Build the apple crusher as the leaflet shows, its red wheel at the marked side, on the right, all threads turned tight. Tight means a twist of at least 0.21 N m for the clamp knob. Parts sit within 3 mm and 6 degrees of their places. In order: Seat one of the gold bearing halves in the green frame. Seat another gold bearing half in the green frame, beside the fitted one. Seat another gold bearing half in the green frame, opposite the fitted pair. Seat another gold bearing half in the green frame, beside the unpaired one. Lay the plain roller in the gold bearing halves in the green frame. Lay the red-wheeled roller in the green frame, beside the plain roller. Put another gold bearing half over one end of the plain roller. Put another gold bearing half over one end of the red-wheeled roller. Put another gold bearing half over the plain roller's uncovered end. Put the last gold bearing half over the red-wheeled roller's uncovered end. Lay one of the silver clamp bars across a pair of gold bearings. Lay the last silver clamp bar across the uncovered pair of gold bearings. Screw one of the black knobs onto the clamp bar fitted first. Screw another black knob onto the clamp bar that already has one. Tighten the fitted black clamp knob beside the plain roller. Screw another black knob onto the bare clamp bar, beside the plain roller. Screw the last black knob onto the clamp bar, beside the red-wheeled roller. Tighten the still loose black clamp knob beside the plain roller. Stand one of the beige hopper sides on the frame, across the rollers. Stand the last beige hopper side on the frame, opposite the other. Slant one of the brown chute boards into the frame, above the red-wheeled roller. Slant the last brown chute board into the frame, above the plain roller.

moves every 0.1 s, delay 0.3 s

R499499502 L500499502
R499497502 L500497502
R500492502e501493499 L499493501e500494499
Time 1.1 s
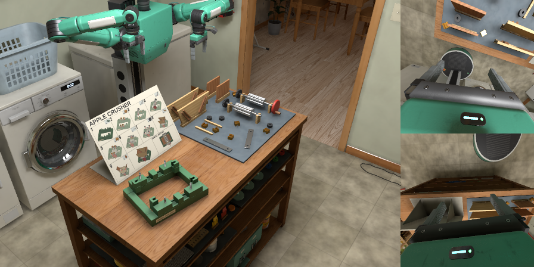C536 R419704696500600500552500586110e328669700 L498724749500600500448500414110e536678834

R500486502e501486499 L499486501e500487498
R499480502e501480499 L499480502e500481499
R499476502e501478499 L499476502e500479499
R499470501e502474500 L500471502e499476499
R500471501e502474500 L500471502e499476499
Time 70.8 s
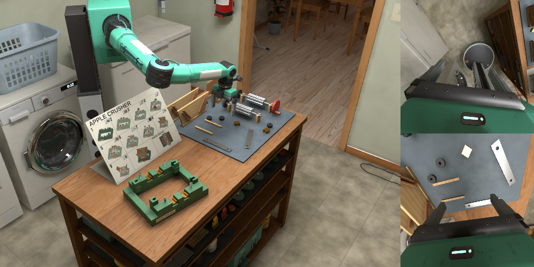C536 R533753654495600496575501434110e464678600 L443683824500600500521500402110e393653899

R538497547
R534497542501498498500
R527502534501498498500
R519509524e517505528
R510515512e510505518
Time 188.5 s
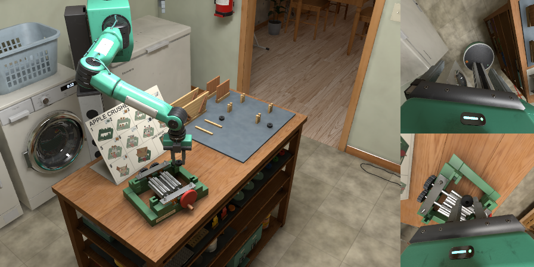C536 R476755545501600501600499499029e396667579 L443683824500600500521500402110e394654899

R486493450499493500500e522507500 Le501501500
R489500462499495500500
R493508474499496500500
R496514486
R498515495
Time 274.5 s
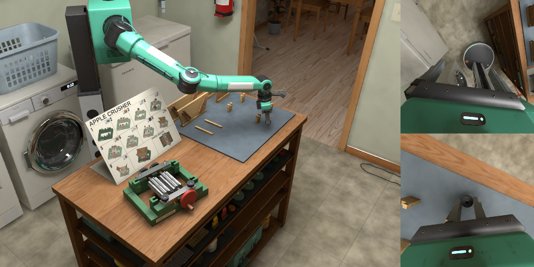C536 R584774656520598497494498400029e483705630 L443684824500600500521500402110e394654899

R449491461499480504500
R449491462500480503500
R449491462500480503500
R449491462500479503500
R448491461500479503500
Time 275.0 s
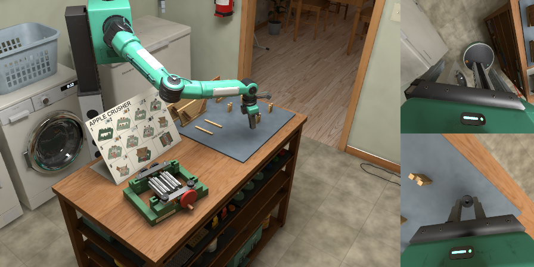C536 R560770637516599500528496404029e462698604 L443683824500600500522500402110e394654899

R448491461500479503500
R448491461500480502500
R448491462501480502500
R448490461501479502500
R448490461501479502500
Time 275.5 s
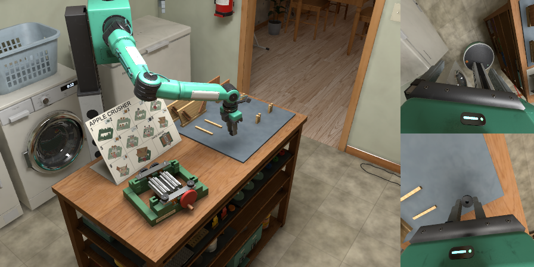C536 R533766617510599504561497421029e440682587 L443683824500600500521500402110e394654899

R449490462501480502500
R449491462501480501500
R449490462502480501500e471463498
R449490462502479501500e471467500
R450490463502480501500e472473501
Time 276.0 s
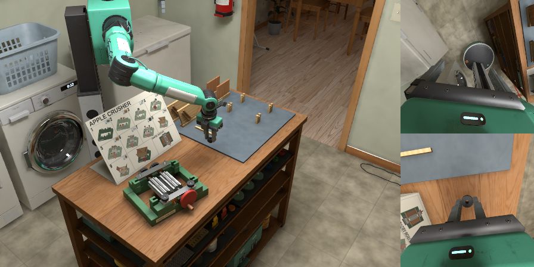C536 R507761597505600508586500448029e422659581 L443683824500600500521500402110e394654899

R449491462502480501500
R449490461502479500500
R449491462502479500500
R449490463502480500500
R450490463503480500500
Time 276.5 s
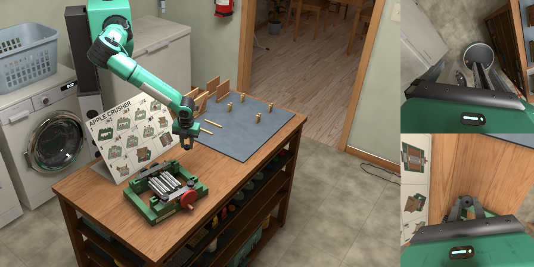C536 R481757577500599513598502483029e406644582 L443683824500600500521500402110e394654899

R450490463503480500500
R451491463503480500500
R455492466502482499500e478501502
R461494471502484499500e482504501
R470502480502488500500e491507499
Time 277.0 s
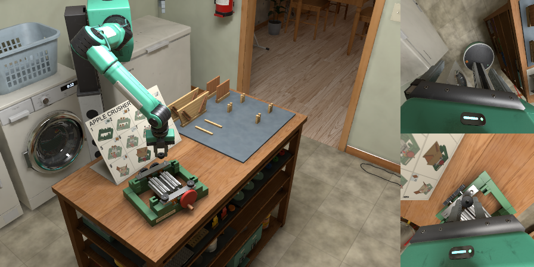C536 R454752557495598517598502519029e394639584 L443683824500600500521500402110e394654899

R480509486501492500500
R490515493500496500500
R495516497
R498510500
hold
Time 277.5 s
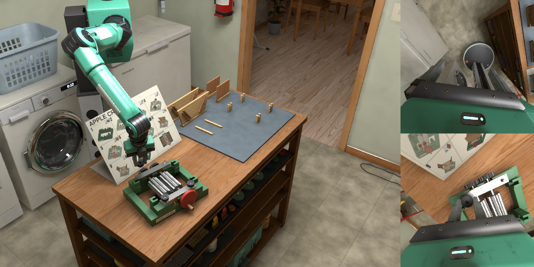C536 R438754545492598519591499541029e389642584 L443683824500600500521500402110e394654899

hold
hold
R499499501
R500500502
hold
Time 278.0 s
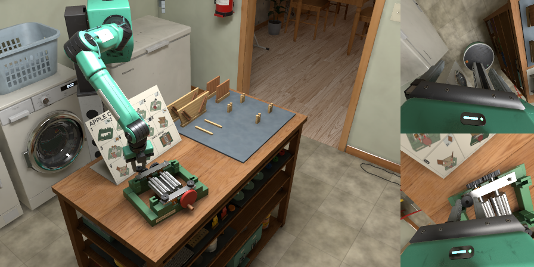C536 R438757545492598519591500541029e390643583 L443683824500600500521500402110e394654899

R499499502
hold
hold
hold
hold
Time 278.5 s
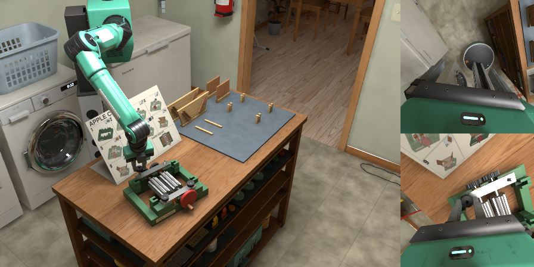C536 R438758546492598519591500541029e390643583 L443683824500600500521500402110e394654899

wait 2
R499499500
R499499499501499500500
R499501499
R499503500
R500504501
R500504501
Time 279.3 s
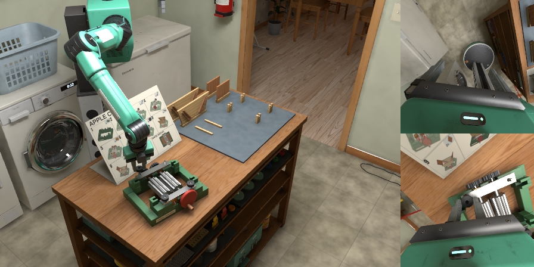C536 R438758545492598520591499542029e391644583 L443683824500600500521500402110e394654899

R499504501
R498504501
R499504501
R499505501
R499504501
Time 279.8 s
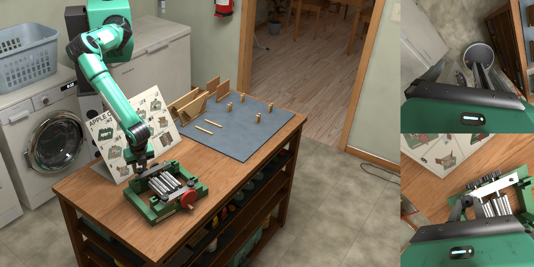C536 R438761545491598520591500542029e392646582 L443683824500600500521500402110e394654899

R499502501
R499501501
hold
hold
hold
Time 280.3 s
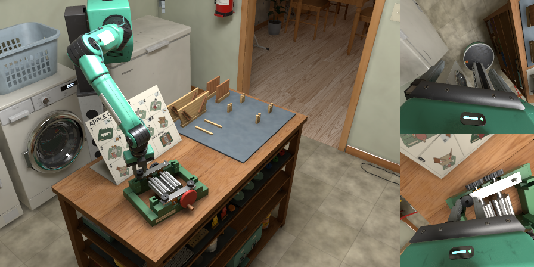C536 R438763545491598520591500542029e393647582 L443683824500600500521500402110e394654899

R499500501500500499512
hold
hold
hold
hold
hold
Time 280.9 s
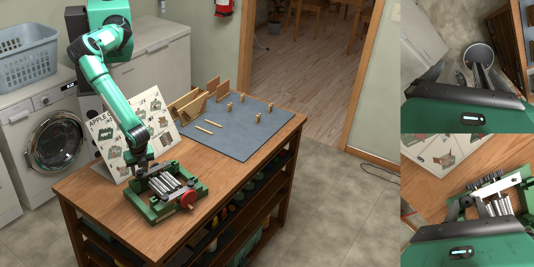C536 R438763545492598520591499542041e392647582 L443683824500600500521500402110e394654899

R499499500
R499499500498497499497
R498499500490482494500
R498498500483468488480
R499497501487475490500
R498497501494489496500
hold
R499497501500504500500
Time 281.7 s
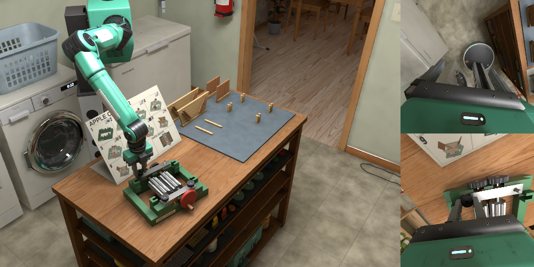C536 R438763545500600501574499568029e387642584 L443683824500600500522500402110e394654899

R498498501500525500500
R498498501500547501500
R498498501501558501500e514491501
R498498501501560501500
R498498501500560501500
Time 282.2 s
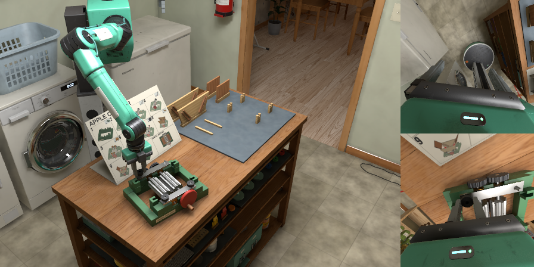C536 R438763545501600500591499542029e389639584 L443683824500600500522500402110e394654899

R499498501500560501500
R499498501500559501500
R499498501500560501500
R499498501501561501500
R499498501501560501500
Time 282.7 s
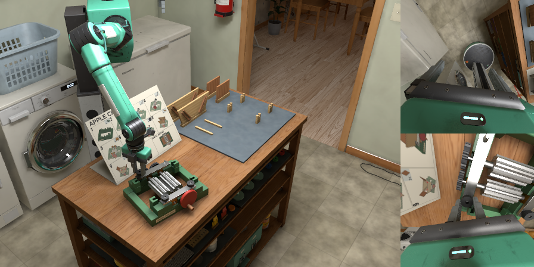C536 R438763545501600500580500439029e398634585 L443683824500600500521500402110e394654899

R499498500500560501500
R499498500500560501500
R499498500500560500500
R499498499500560500500e518496503
R499498499500560501500
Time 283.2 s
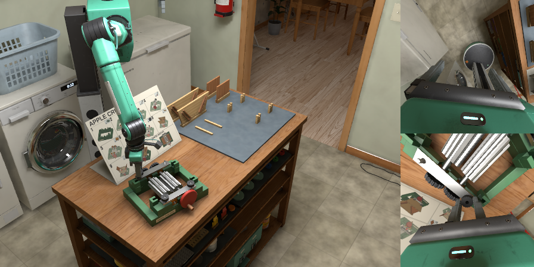C536 R438763545500600501483501401029e409630587 L443683824500600500521500402110e394654899

R499498499500559501500
R499498498499560501500
R498498498499560501500
R498498498499560501500
R498498498499560502500
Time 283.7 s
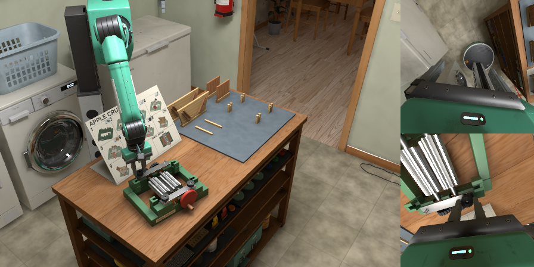C536 R438763546501600501405501469029e419629589 L443683824500600500522500402110e394654899

R497498498500560502500
R497498498500561501500
R497499498500560501500
R496499498500559502500
R496499498500560502500
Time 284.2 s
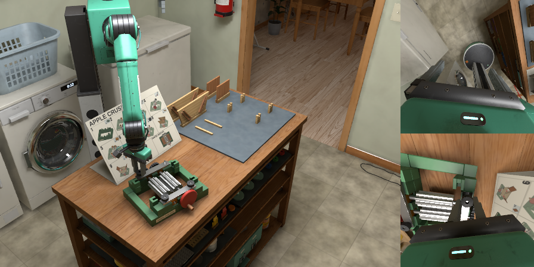C536 R439763546501600501429500570029e431628592 L443683824500600500522500402110e394654899

R496499499500556502510
R496499499500536501509
R496499499500514501500
R498498500
hold
